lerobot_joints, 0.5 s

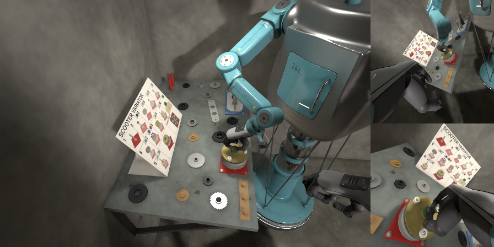R joints 68 -2 -103 89 41 -108 140, 390 5 100, 1 0 -100, 70 -71 0, 7, tips 18 31 107, 18 61 109, 7 45 63. L joints 42 87 -40 113 113 -63 -47, 373 350 283, 0 0 -100, -42 91 0, 14, tips 17 -27 106, 17 -68 108, 6 -44 74. Torso joints 430. Base. Camera 692 438 757, -18 -71 -69, -93 35 -12
{"right_j1.pos": 68.1, "right_j2.pos": -1.6, "right_j3.pos": -102.6, "right_j4.pos": 89.5, "right_j5.pos": 41.4, "right_j6.pos": -108.1, "right_j7.pos": 140.1, "right_grip.pos": 7, "right_thumb_x.pos": 18.2, "right_thumb_y.pos": 31.2, "right_thumb_z.pos": 106.6, "right_index_x.pos": 18.4, "right_index_y.pos": 60.8, "right_index_z.pos": 108.5, "right_middle_x.pos": 6.8, "right_middle_y.pos": 44.6, "right_middle_z.pos": 62.8, "left_j1.pos": 41.9, "left_j2.pos": 86.9, "left_j3.pos": -39.7, "left_j4.pos": 112.6, "left_j5.pos": 113.4, "left_j6.pos": -63.0, "left_j7.pos": -46.6, "left_grip.pos": 15, "left_thumb_x.pos": 17.4, "left_thumb_y.pos": -26.6, "left_thumb_z.pos": 106.5, "left_index_x.pos": 17.1, "left_index_y.pos": -68.1, "left_index_z.pos": 107.6, "left_middle_x.pos": 6.2, "left_middle_y.pos": -43.7, "left_middle_z.pos": 74.0, "t1.pos": 430.1, "forward.pos": 0.0, "left.pos": 0.0, "turn_left.pos": 0.0}

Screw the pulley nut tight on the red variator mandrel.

{"right_j1.pos": 70.1, "right_j2.pos": 0.7, "right_j3.pos": -105.2, "right_j4.pos": 94.0, "right_j5.pos": 39.5, "right_j6.pos": -103.7, "right_j7.pos": 134.8, "right_grip.pos": 9, "right_thumb_x.pos": 18.1, "right_thumb_y.pos": 30.2, "right_thumb_z.pos": 106.7, "right_index_x.pos": 18.3, "right_index_y.pos": 62.5, "right_index_z.pos": 108.7, "right_middle_x.pos": 6.8, "right_middle_y.pos": 44.6, "right_middle_z.pos": 62.7, "left_j1.pos": 41.9, "left_j2.pos": 86.9, "left_j3.pos": -39.7, "left_j4.pos": 112.6, "left_j5.pos": 113.4, "left_j6.pos": -63.0, "left_j7.pos": -46.6, "left_grip.pos": 15, "left_thumb_x.pos": 16.7, "left_thumb_y.pos": -26.4, "left_thumb_z.pos": 106.6, "left_index_x.pos": 17.1, "left_index_y.pos": -67.9, "left_index_z.pos": 107.5, "left_middle_x.pos": 6.2, "left_middle_y.pos": -43.9, "left_middle_z.pos": 73.9, "t1.pos": 429.9, "forward.pos": 0.0, "left.pos": 0.1, "turn_left.pos": 0.0}
